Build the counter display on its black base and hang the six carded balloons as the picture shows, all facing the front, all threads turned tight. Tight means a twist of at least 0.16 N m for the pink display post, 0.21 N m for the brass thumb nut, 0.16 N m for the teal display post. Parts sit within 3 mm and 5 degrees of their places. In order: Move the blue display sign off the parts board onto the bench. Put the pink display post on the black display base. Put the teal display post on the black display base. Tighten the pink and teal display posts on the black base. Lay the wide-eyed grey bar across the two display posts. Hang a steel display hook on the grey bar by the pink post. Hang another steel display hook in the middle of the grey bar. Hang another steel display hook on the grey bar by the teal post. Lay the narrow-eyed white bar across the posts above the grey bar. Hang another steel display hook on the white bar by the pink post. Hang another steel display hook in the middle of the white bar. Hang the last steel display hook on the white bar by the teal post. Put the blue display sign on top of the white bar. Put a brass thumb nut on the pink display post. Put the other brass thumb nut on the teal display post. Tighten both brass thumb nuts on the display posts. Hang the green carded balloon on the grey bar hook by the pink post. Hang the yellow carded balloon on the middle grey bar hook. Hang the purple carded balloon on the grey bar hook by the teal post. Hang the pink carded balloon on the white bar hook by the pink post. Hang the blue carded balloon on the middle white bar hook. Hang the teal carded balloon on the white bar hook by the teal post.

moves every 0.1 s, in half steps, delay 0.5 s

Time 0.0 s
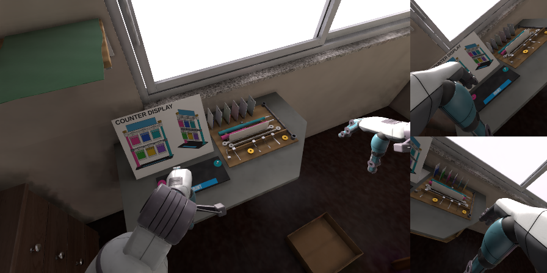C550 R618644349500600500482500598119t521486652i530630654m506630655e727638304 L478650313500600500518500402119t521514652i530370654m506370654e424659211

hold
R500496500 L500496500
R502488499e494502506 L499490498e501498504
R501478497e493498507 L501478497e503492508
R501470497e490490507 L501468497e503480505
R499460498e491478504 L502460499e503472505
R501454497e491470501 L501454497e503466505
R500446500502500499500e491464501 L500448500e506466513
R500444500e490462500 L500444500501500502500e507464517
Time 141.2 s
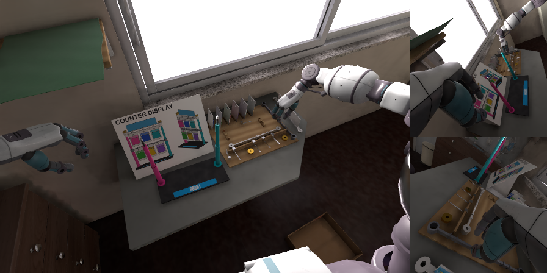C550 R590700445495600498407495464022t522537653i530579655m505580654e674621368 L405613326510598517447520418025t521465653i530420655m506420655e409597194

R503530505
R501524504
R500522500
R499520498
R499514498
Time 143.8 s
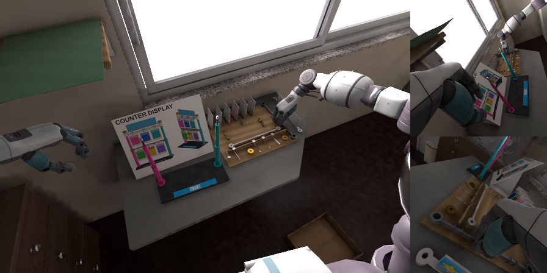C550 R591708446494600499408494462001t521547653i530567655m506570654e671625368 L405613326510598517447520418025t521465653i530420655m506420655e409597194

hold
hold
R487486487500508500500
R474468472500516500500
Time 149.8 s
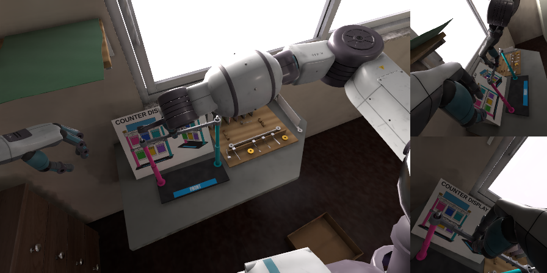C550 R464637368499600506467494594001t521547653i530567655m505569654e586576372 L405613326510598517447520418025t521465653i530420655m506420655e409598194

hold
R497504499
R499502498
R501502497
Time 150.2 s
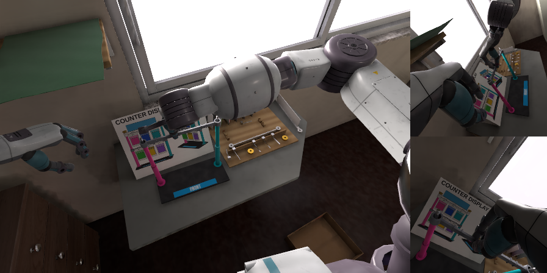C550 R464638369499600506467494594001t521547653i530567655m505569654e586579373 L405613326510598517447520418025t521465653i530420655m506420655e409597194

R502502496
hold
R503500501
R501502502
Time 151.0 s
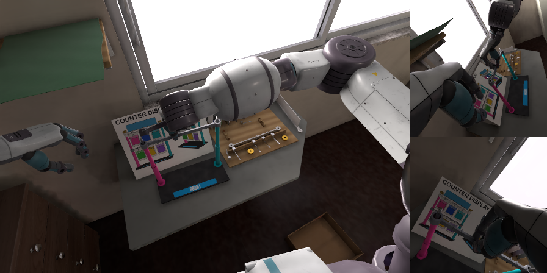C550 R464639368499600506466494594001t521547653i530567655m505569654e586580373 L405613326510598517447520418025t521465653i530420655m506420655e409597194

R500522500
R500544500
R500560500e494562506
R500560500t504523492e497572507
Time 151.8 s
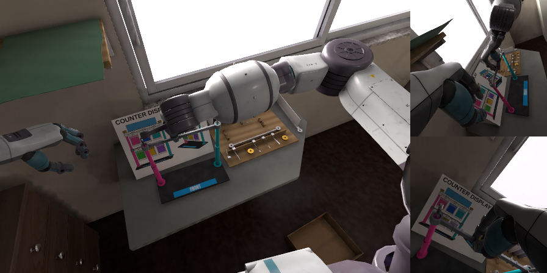C550 R464645369499600506466494594001t521547653i530567655m505569654e585586374 L405613326510598517447520418025t521465653i530420655m506420655e409597194

R498558501e501564497
R500552500502500499500e501568494
R502540499e501556494
R502528499t502517494i499488495m501494497e501528497
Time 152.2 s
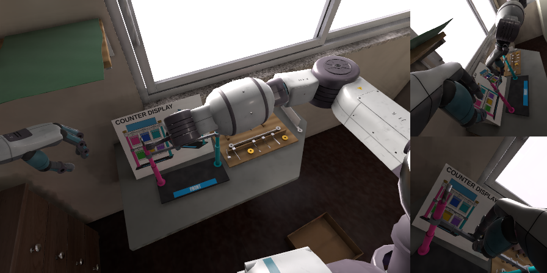C550 R464658368499600506466494594001t522547653i530567655m505569654e585601375 L405613326510598517447520418025t521465653i530420655m506420655e409598194

R500516500t501506498i500496498m500498499
R500504500t500499500i500501500m500501500
hold
Rt500499500i500501500m500501500
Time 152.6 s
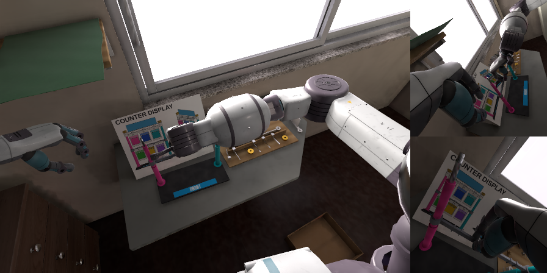C550 R464669369499600506466494594001t522547653i530567655m505569654e586614374 L405613326510598517447520418025t521465653i530420655m506420655e409597194

Rm500501500
Rt500497500i500503500m500503500
Rt500494500i500509500m500506500
Rt500492500i500510500m500507500
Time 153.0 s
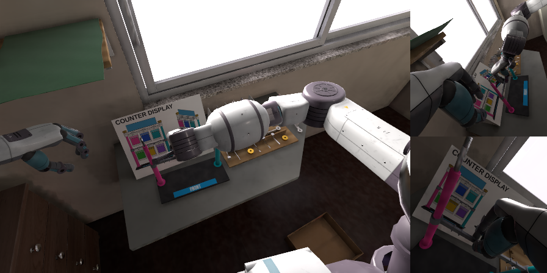C550 R464672369499600506466494594005t521545653i530569655m505571654e586615374 L405613326510598517447520418025t521465653i530420655m506420655e409598194

Rt500495500i500507500m500504500
Rt500498500i500502500
hold
R500496500
R500478500
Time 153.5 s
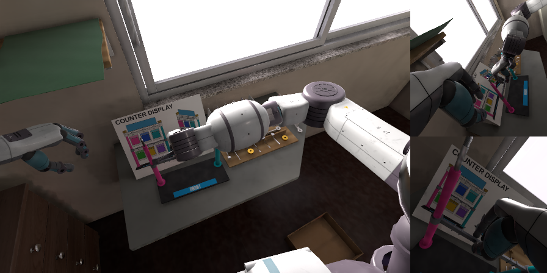C550 R464672369499600506466494594017t521539653i530576655m505576654e586615374 L405613326510598517447520418025t521465653i530420655m506420655e409598194

R502460499
R517452493
R530460487e527474511
R525476490e520482508
R511490498
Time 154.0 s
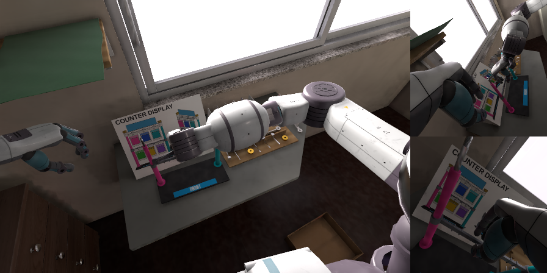C550 R464671369499600506466494594021t521537653i530578655m505578654e586614374 L405613326510598517447520418025t521465653i530420655m506420655e409598194

hold
hold
hold
hold
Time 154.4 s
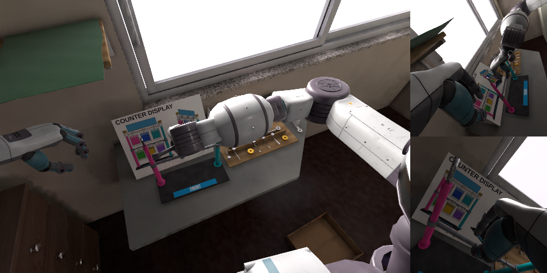C550 R468663367499600507466493594021t521537653i530578655m505578654e589610375 L405613326510598517447520418025t521465653i530420655m506420655e409598194

Rt500499500i500503501
Rt500488502i499515503m501491493
Rt500470503i496533503m502478472
Rt501461500i494543498m502478453
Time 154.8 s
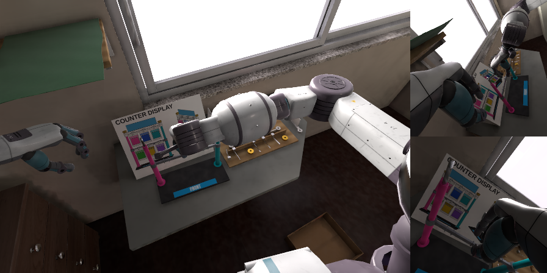C550 R468662367499600506466494594021t521537653i530578655m505578654e589610375 L405613326510598517447520418025t521465653i530420655m506420655e409598194

Rt500462496i493535494m502486454
Rt500475496m501498468
Rm501500485
hold
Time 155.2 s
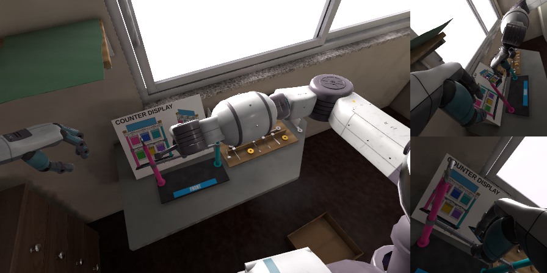C550 R468662367499600506466494594029t521531655i529588657m506572650e589610375 L405613326510598517447520418025t521465653i530420655m506420655e409598194

Ri500501500m500500498
hold
hold
hold
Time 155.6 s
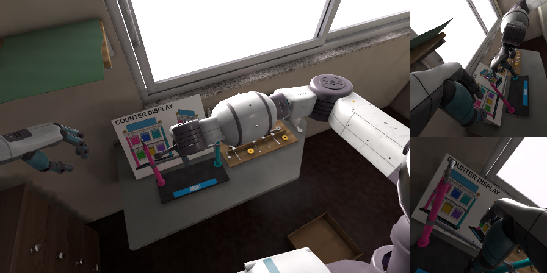C550 R468662367499600506466494594082t521489652i522628653m508554597e589610375 L405613326510598517447520418025t521465653i530420655m506420655e409598194

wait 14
R519500489498498501500t500507501i500491502
R542500476t500511501i500488502
R570498465t500513501i500486501
R587498458499500498500t500512501i500488501e563498515
R600500459496498498500t500511500i500489500e575498515
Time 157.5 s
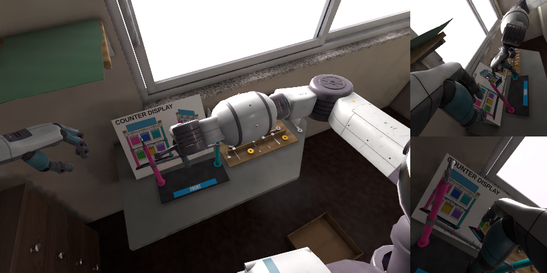C550 R468662367499600506466494594085t521487652i522630652m508554593e589610375 L405613326510598517447520418025t521465653i530420655m506420655e409598194

R603500467t500511500i500489500e581500513
R606506479t500511500i500489500e590506512
R609508489498498497500t500511500i500490500e598506509
R610514505t500511500i500489500e609506504
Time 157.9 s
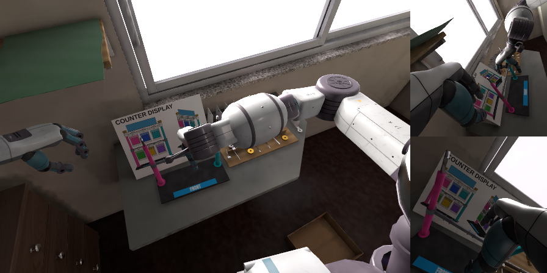C550 R481662360498600506465494594064t521500653i522614654m508554593e599611378 L405613326510598517447520418025t521465653i530420655m506420655e409598194

R607518519496498498500t500510500i500489500e616506497
R601524535t500509500i501489500e623506492
R593528548t500509500i501489500e621508486
R583532562496500498500t500509500i501490500e615506480
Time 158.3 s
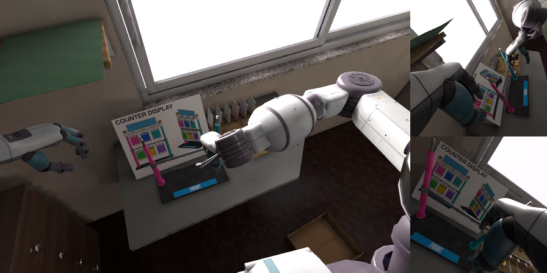C550 R502663355498600505464495593043t521514653i522600655m508554593e617612380 L405613326510598517447520418025t521465653i530420655m506420655e409598194

R577536571t500509500i500495500e611506476
R570540578499498498500t500499500i500499500e602508472
R560540582500498500500t501505499i501493499m500500498e587508472
R553544585t500501500i500499500m500501500e571510474
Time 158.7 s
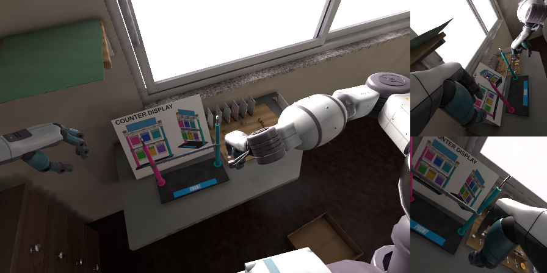C550 R523667362499600503463497593025t521525653i523587655m508554593e642613379 L405613326510598517447520418025t521465653i530420655m506420655e409598194

R546546590498500501500t500504500i500499500e563512475
R540548591t500501500i500499500m500500501e548512478
R535548592t501510498i502490498m500500498e537512483
R531548592500500500500t500501500i500501500m500499500e523514487
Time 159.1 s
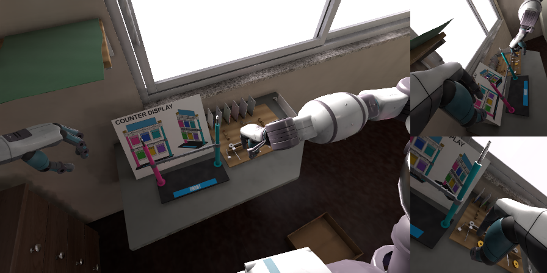C550 R537675377500600502462498593017t521530653i523581655m508554593e662615373 L405613326510598517447520418025t521465653i530420655m506420655e409598194

R527550593t500502500i500499500e513516491
R523550595t499497501i498506501m500500501e506514494
R519550593501498502500i499503501e501516497
R514542578e497512499
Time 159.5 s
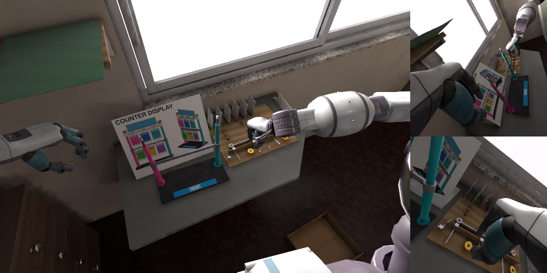C550 R546685396500600501462500592010t522535653i524577654m508555593e672617369 L405613326510598517447520418025t521465653i530420655m506420655e409597194

R508532555
R502516532
R502508513
R501502504
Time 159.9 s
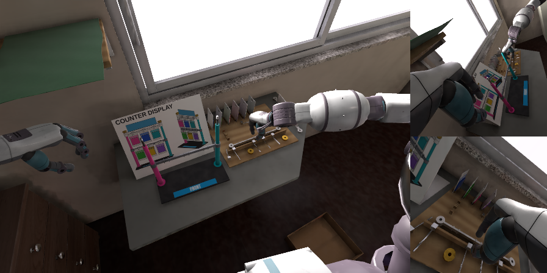C550 R551695415500600500461500592010t522536653i523579655m508554593e674619368 L405613326510598517447520418025t521465653i530420655m506420655e409597194

hold
hold
hold
R498514501
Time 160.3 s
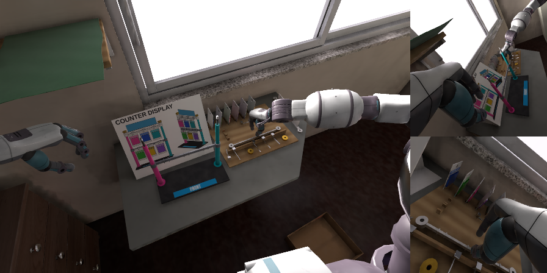C550 R552700423500600500461500592011t521536653i523580655m508554593e673621368 L405613326510598517447520418025t521465653i530420655m506420655e409597194

R498528501
R499532503499502498500
R497522507
R492510517
R488500522
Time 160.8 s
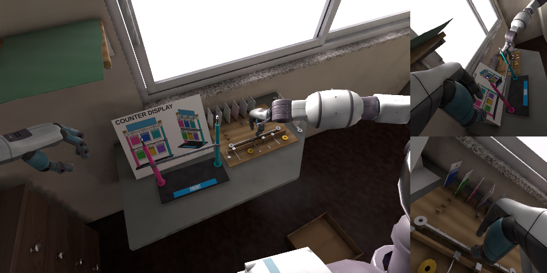C550 R552700424500600500461499592011t521536653i523580655m508554593e673622368 L405613326510598517447520418025t521465653i530420655m506420655e409597194

R490486521e488488508
R491470508e494480506
R476460482503500501500e493480507
R454462454
